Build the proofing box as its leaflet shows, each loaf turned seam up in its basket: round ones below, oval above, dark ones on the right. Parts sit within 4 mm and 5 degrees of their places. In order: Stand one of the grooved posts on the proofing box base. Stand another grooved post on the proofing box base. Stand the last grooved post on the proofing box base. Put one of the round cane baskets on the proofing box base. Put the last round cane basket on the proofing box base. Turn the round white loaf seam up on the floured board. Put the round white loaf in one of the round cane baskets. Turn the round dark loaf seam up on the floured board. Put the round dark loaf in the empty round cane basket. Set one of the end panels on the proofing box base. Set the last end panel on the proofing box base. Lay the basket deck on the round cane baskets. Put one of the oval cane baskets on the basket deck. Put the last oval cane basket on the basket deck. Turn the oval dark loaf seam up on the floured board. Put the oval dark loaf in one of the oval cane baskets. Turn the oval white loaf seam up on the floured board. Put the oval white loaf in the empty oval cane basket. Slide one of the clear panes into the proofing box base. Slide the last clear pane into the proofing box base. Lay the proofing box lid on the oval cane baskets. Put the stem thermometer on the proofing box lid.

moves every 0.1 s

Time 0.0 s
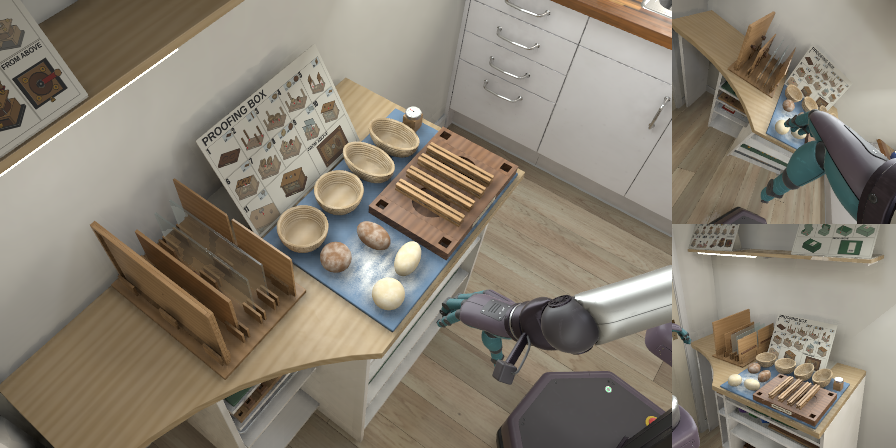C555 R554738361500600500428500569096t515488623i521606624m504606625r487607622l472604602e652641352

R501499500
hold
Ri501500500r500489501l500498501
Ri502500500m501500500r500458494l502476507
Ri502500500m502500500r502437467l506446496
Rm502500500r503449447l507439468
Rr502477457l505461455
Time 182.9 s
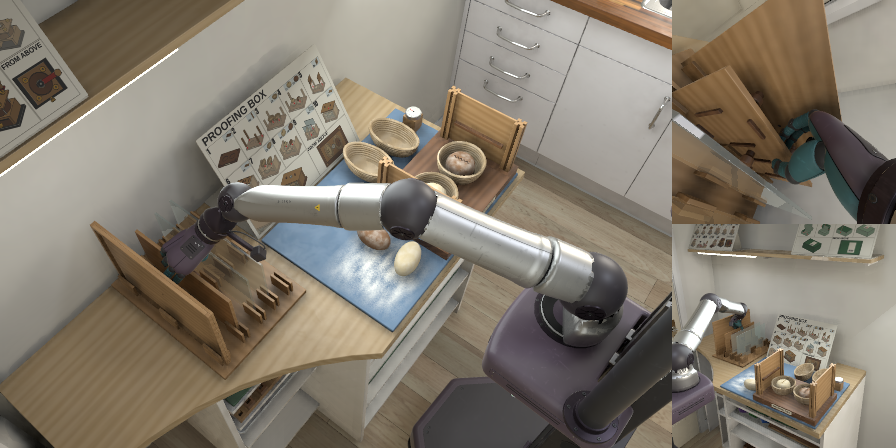C555 R415776421461587531438500421022t515528624i524565625m506565625r490540566l478539559e528698402

Rt500505500i500496500m500496500
hold
Rt500505500i500496500m500495500
Rt500505500i500496500m500495500
Rt500504500i500496500m500495500
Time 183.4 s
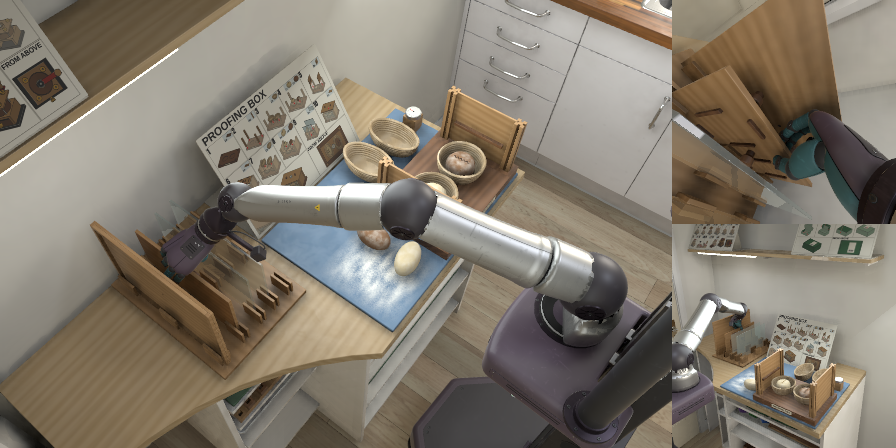C555 R415776421461587531438500421009t515535624i524560625m506558625r490540566l478539559e528698402

Rt500505500i500496500m500495500
Rt500505500i500496500m500495500
Rt499500500i500496500m500501500
Rm500501499
Rt501511496i499497498m500495497r500500499
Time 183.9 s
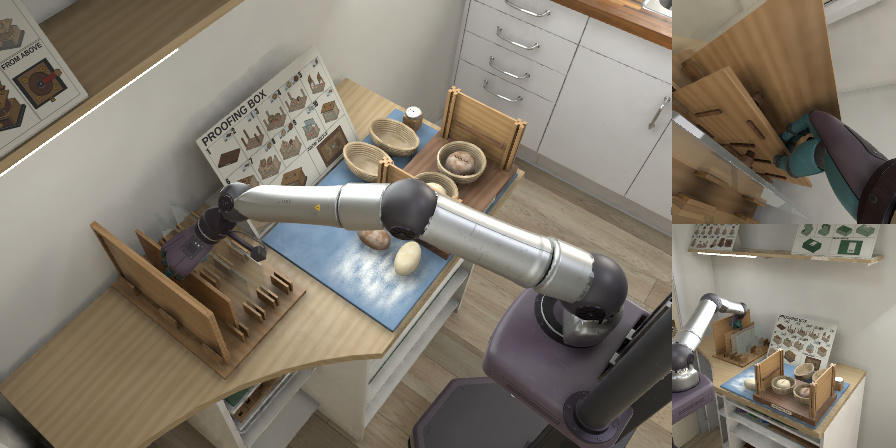C555 R415776420461587531438500421006t515535625i524555626m506557625r490540566l478539559e528698402

Rt502521493i498494497m499490496r500500497l501500497
Rt503526490i498491496m499488495
R502493500i498490496r500500497
R502482500t503523490r500500497l501501498
R502470500m499488494l501501498
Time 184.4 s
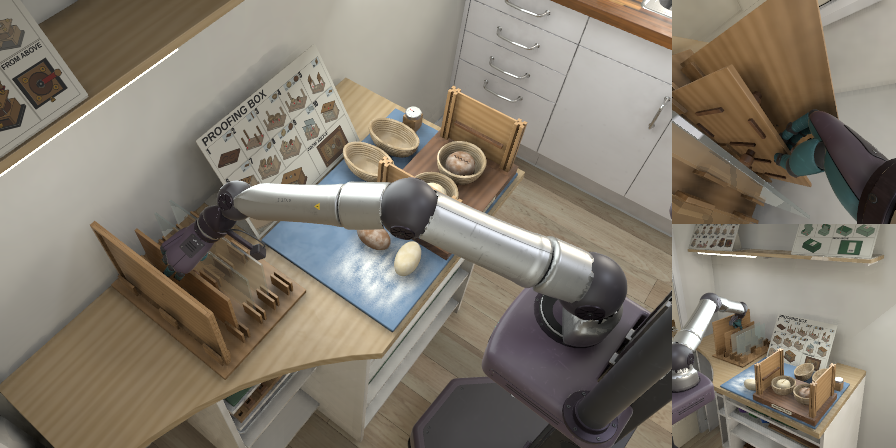C555 R415774421461587531438500421002t515538624i524556625m506556625r490540562l479540556e529698402

R504460500501500500500r500500497l500501498
R512453500502499500500
R522447500503498501500t503522491r500501497l500500498e520458495
R532442500504497501500e528449495
R538439501505496501500t502522491i498489496r500501498l500501498
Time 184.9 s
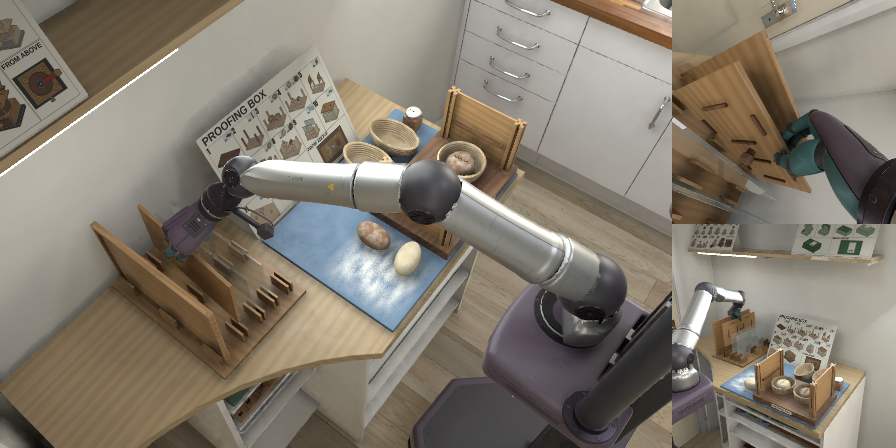C555 R422754421459585533440502420002t516538624i524556625m505555625r490541558l479540553e535684399

R541439501506495501500
R542439501506495501500
R544439501506495501500r500501499l500501499
R545440503507494501500
R547442505508494501500
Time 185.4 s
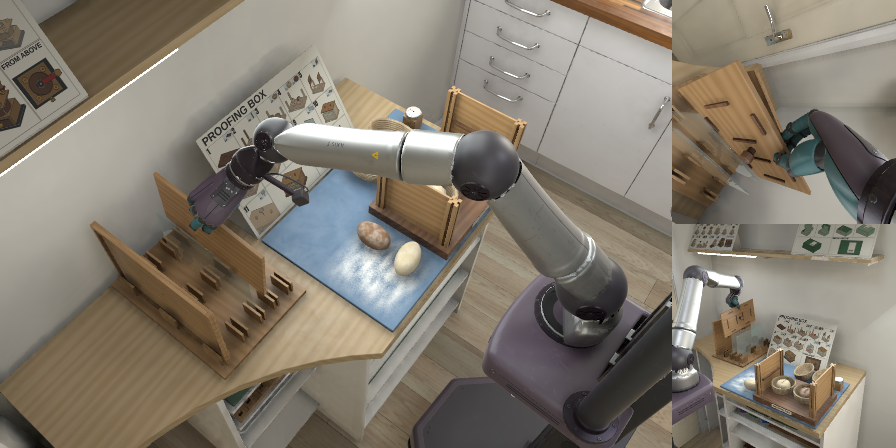C555 R436732422455581537445508417002t516538624i524557625m505555625r490542557l478542551e552663395

R550444508509493501500t500522491i497488495r499501499
R553448512510492502500
R555452515511491502500e550470496
R558459520513490503500e551474496
R560465524515489503500e550477496
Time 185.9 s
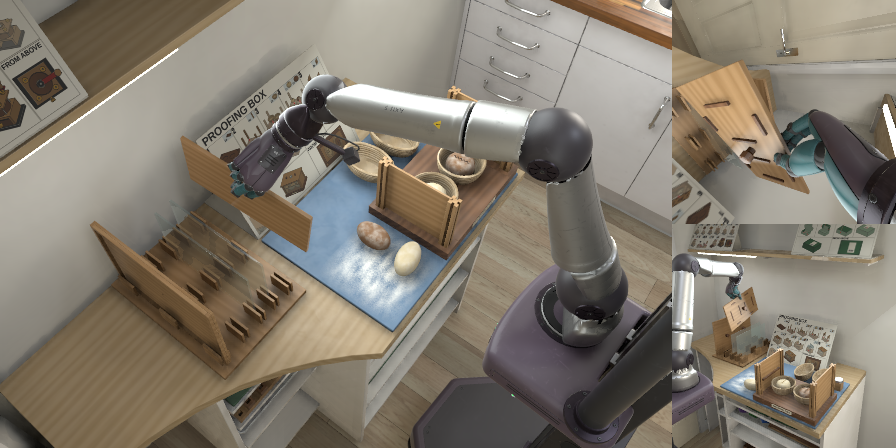C555 R459710429447573543456520412002t516538624i523557625m505555625r490542556l478542551e572650392

R563475529517488503500
R563485534518487503500
R563496539519486504500
R561506542519485504500
R559513544520485504500
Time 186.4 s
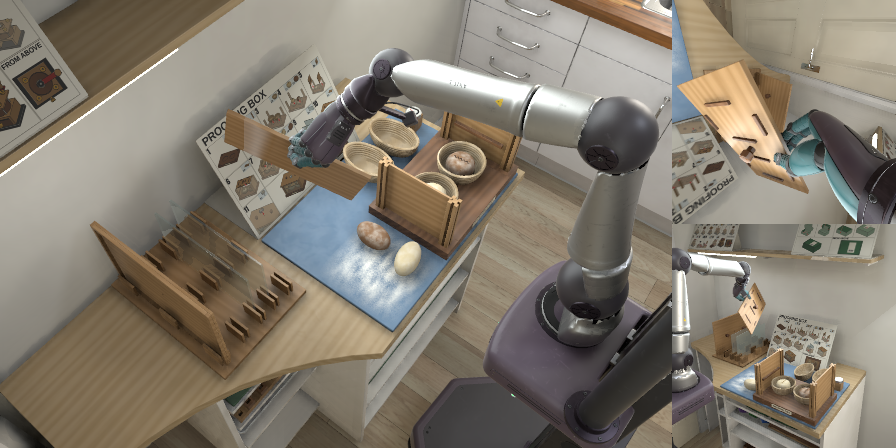C555 R483706444434557548471540413002t516538624i523557625m505555625r489542556l478542551e590643391

R558518544520485504500
R558520543520486504500
R559522542521486504500t499522491r500501500
R560521541521486504500
R561521540522486503500
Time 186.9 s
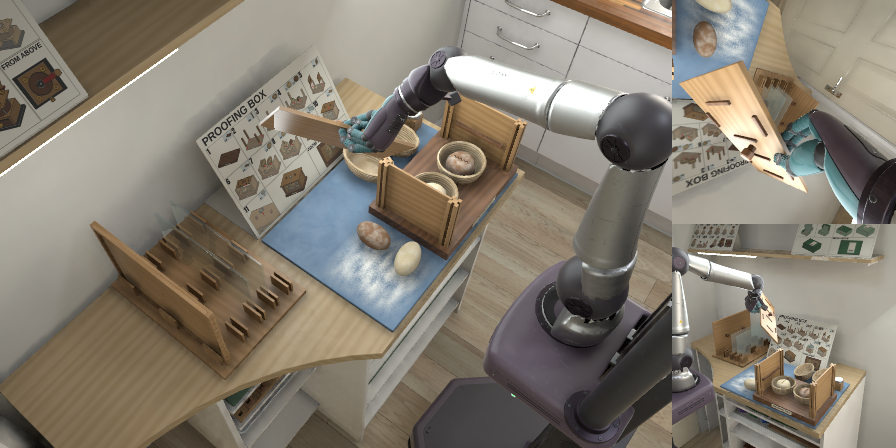C555 R506714462421538547485562423002t516538625i523556625m505554625r490543556l478542551e597642391

R562520537522486503500
R564520534522486502500
R566520530522487502500
R567520526523488502500
R568520523523488502500
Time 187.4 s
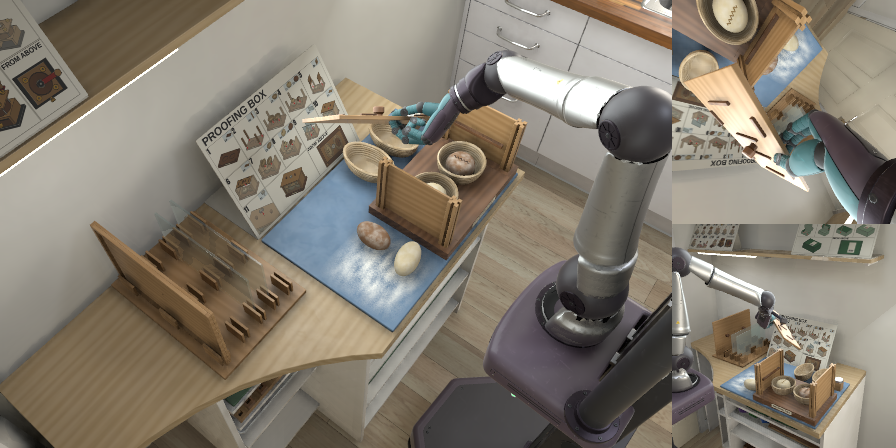C555 R529721475412523541494581441002t516538625i523556625m505554624r490543556l478542551e598642394

R568521521523488502500
R568523519522487501500t498523490
R568525518522487502500
R568527516522487502500
R567528515521486503500
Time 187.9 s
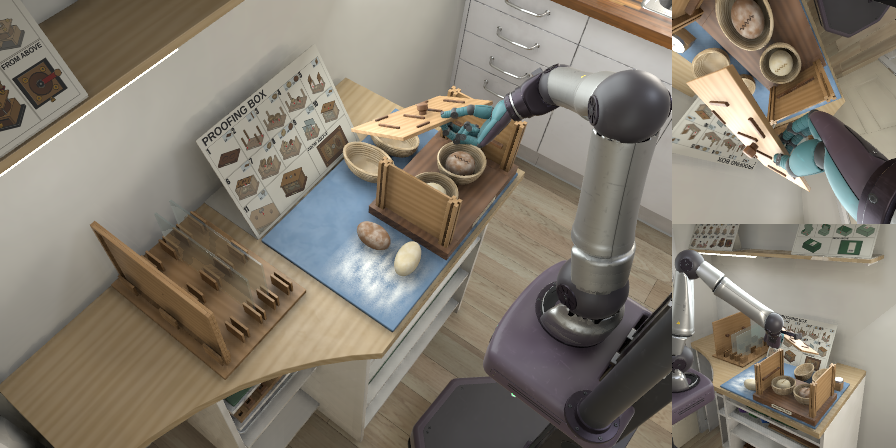C555 R556731483405509529499595468002t516537625i523556625m505554624r490543556l478542551e598644405

R564530513520486502500
R559531511519487502500
R547530508515490502500
R531528505510494502500
R516521502506497501500t497523490m501491496
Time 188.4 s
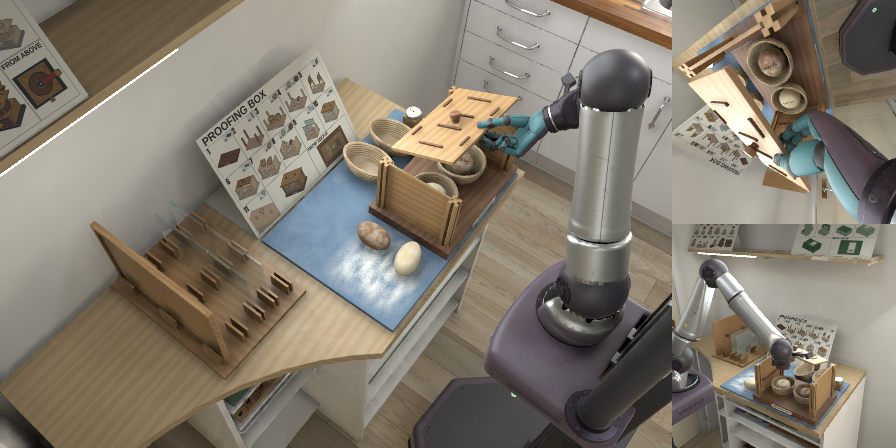C555 R578744488401500514499600491003t516537625i523556625m505554624r490543556l478542551e600652424

hold
R502505498
hold
hold
R501499499
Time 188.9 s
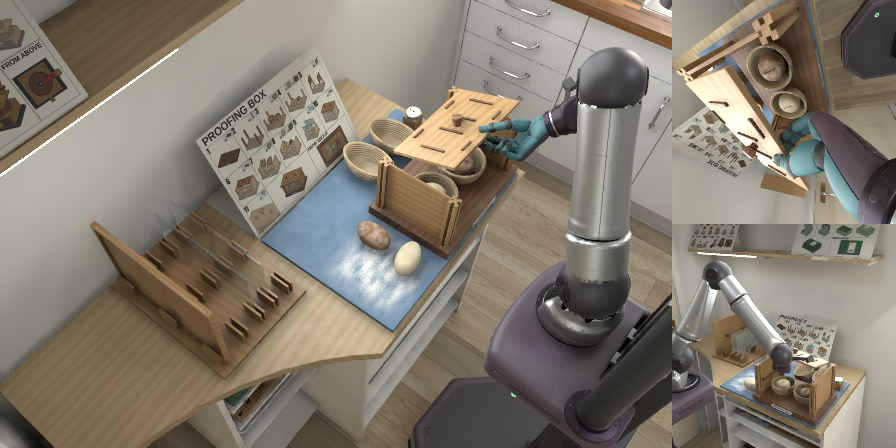C555 R579746488401500514499600493003t515537625i523556625m507554625r490543556l478542551e601654427

hold
hold
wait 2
R499499498
Rt496523490i499490496
hold
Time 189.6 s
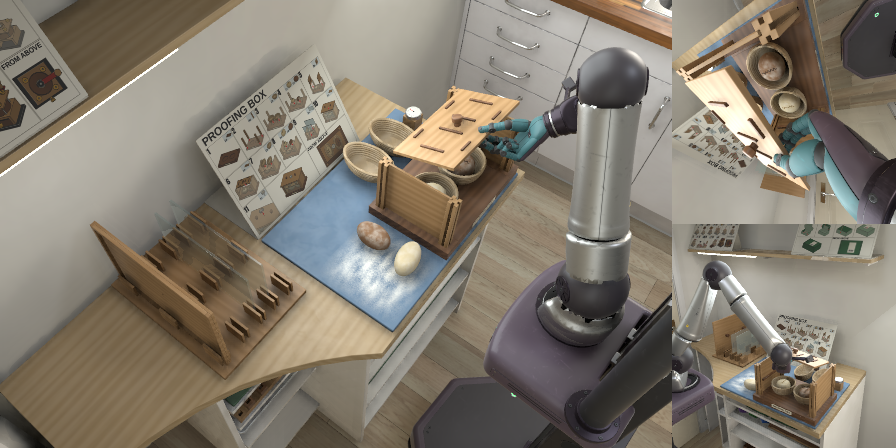C555 R579746488401501514500600493003t515537625i523556625m507554625r490543556l478542551e601653427

R500499498
hold
hold
R501504499501499501500
R501510499501498500500
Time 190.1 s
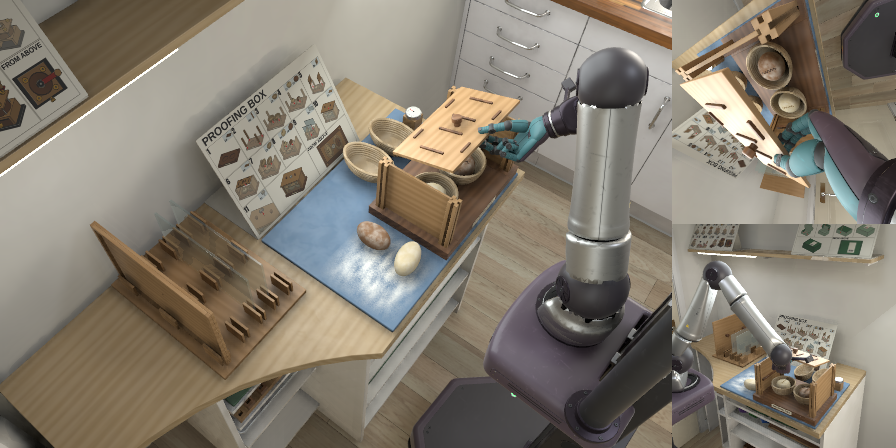C555 R579747488401500513499600493003t515537625i524555625m507554625r490543556l478542551e601654427

R501515499
R501516499
R502515500501500499500
R503515501502500499500
R502515500503500498500
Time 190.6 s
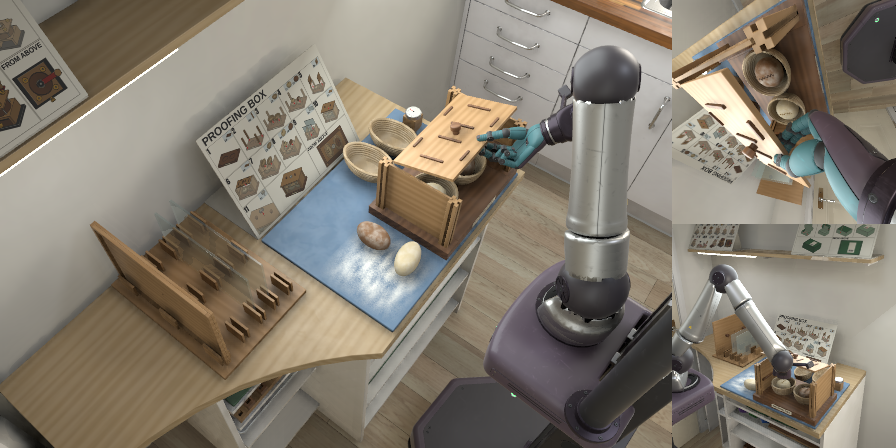C555 R579753488401502512501600494003t515537625i524555625m507554625r490543556l478542551e601657432

R501514499504500497500
R500510498
hold
hold
hold
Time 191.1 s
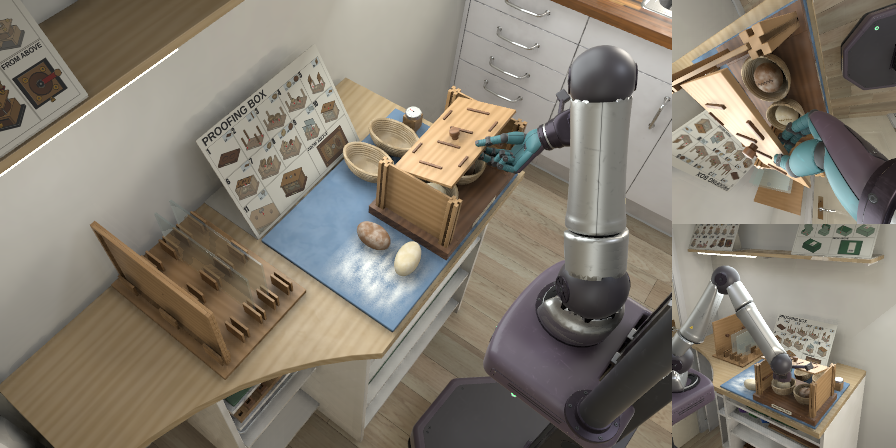C555 R579757488401504512504600497003t515537625i524555625m507554625r490543556l478542551e600658433

hold
R501508499501500501500
R501517499
R501526499501500502500t498524490i498491497
R500529499502500502500
R501529498503500503500
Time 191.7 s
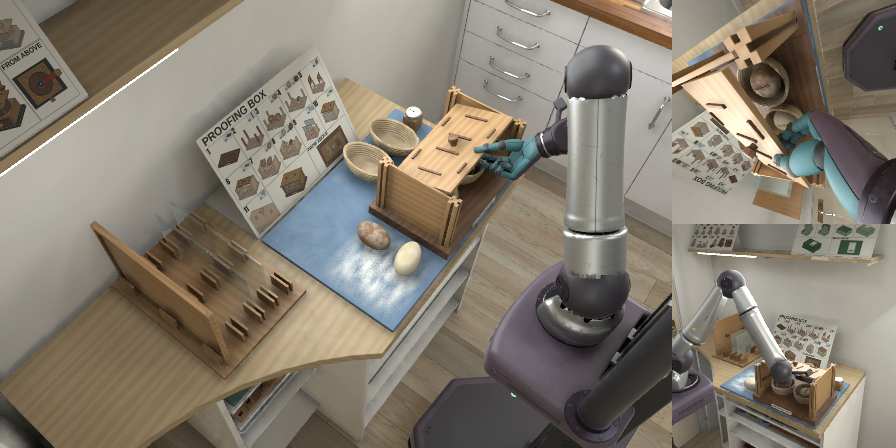C555 R579763488401503512503600498003t515537625i524556625m507554625r490543556l478542551e601662439

R501527498504500504500
R501525498504500505500
R501523498504500505500
R501522498505501505500
R501521498505501505500
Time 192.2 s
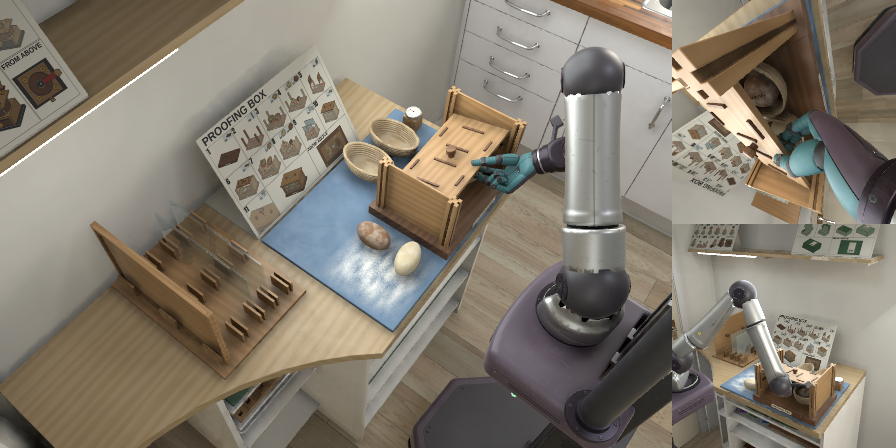C555 R580775488401496512496600503003t515537625i524556625m507554625r490543556l478542551e604671448

R501520498504500505500
R501519498503500504500
R501517498502500503500
R501514498
R501513498
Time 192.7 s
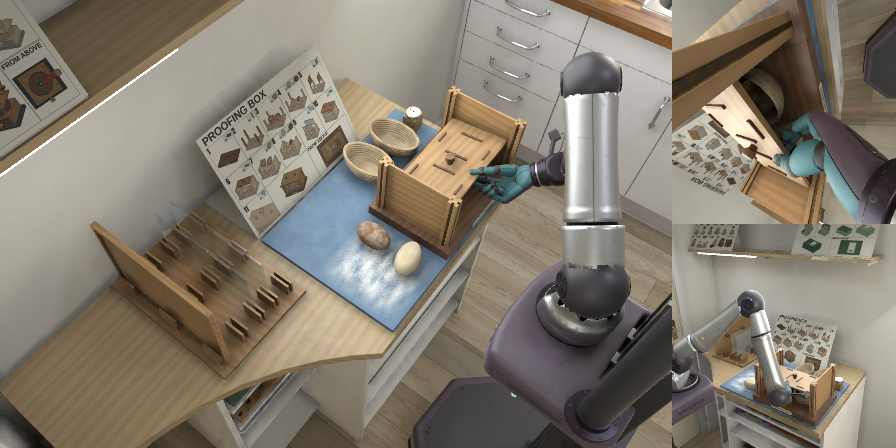C555 R580783488401491512491599507003t515537625i524556625m507554625r490543556l478542551e608679454

R501512499
R500508499
hold
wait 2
Rt499512496i499496499m499495498
Rt500501500i500501500m500500501
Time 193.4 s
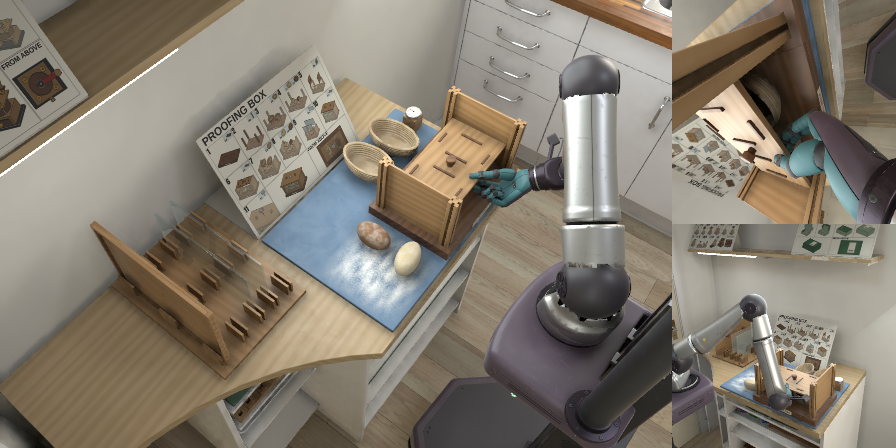C555 R580786488401490512491599507003t514536625i523555625m506554625r490543556l478542551e608681456

Rt500498500i500502500m500502500
Rt500497500i500504500m500504500
Rt500491499i500510500m500512499r500499502l500499501
Rt500491499r500500504l501498505
Rt500494499m500507500r500499504l500499503
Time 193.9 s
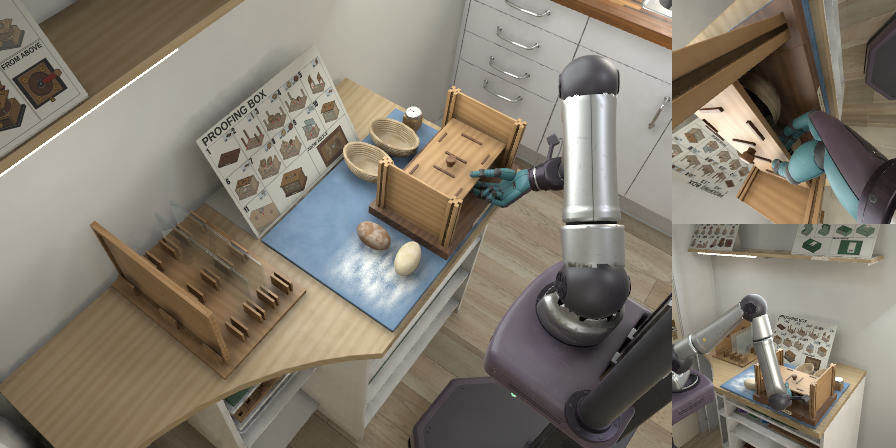C555 R580786488401490512491599507024t514527624i523565625m507566625r490543559l478540554e608681456

Rt500499500r500497504l501498505
Rr500498504l501499504
Rr500499504
R504500498r500501503
R511501497r500500502l500500501
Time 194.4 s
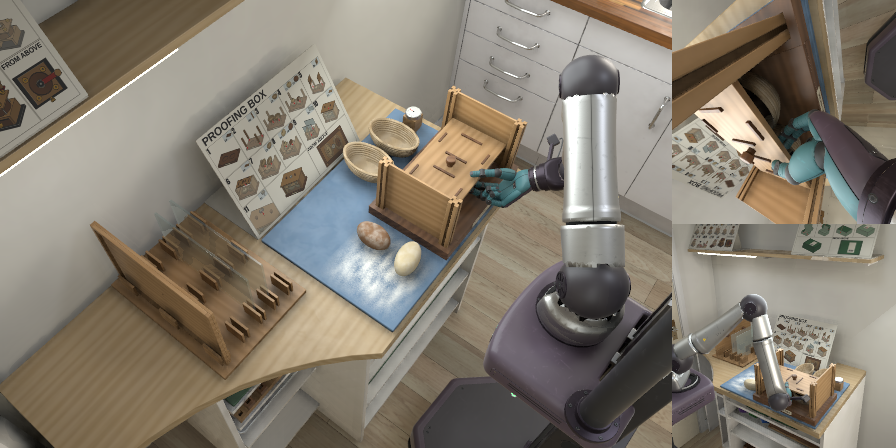C555 R580786488401490512491599507024t515527625i523566625m507566625r490541565l479539559e608681456

R518501496r500500502l500500501
R523502496
R524501496
R521502496
R515501497
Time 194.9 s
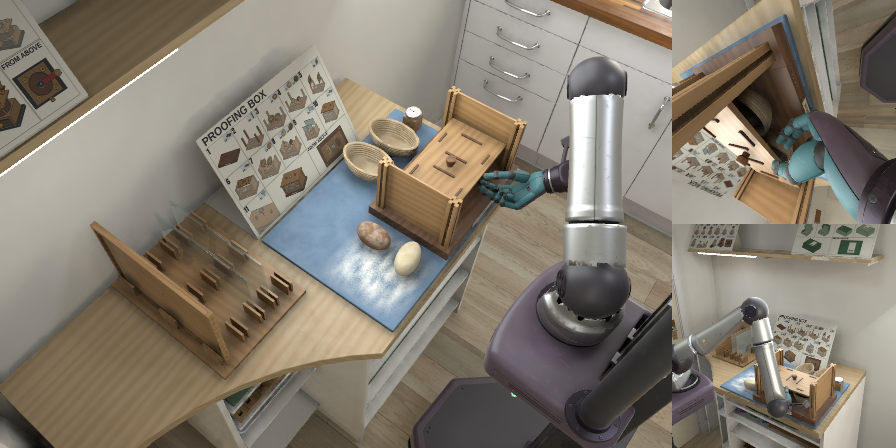C555 R589787487401490512491599507024t515527625i523566625m507566625r490541566l479539559e612683457

hold
R504499498
hold
hold
hold
R508493499499503504500t501502500i500501500
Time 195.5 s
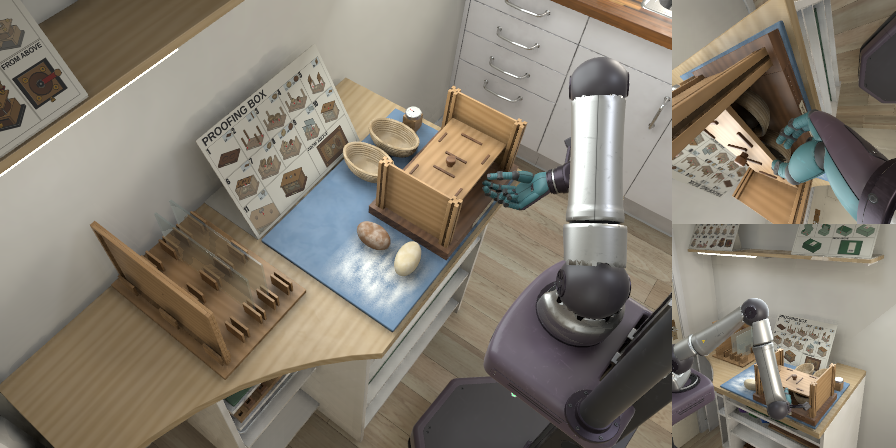C555 R590787487401490512491599507024t515527625i523566625m507566625r490541566l479539559e614684457

R517485499497507508500t501506499i500499500m500498500r500500499l500500499
R530475499494512514500t500501500i500501500m500501500r500499500l501500500
R540467499491515518500t500505499i500498500m500498500r500500499
R545461499490518522500t500498500m500499500r500500501l500500501
R546456501489520525500
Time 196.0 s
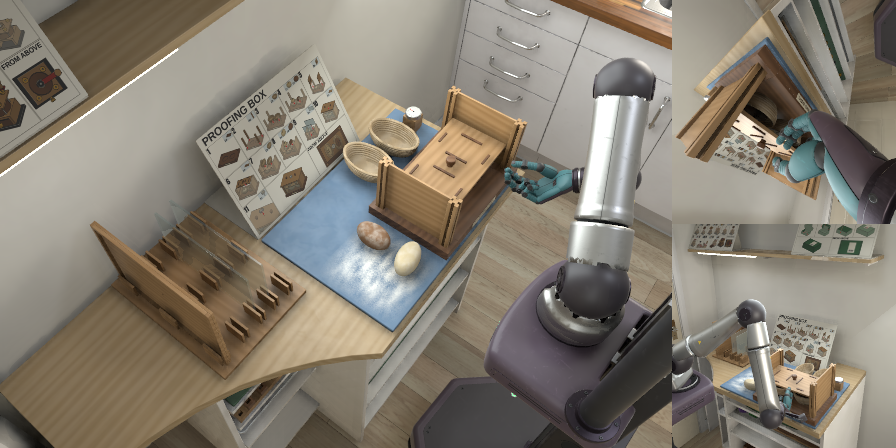C555 R602777488408474529473596501019t515531624i523565625m507565625r490540566l479539559e623682455

R541454503489522526500
R535452506488522527500
R527452509488522528500
R521451511488522528500
R515452514488522528500
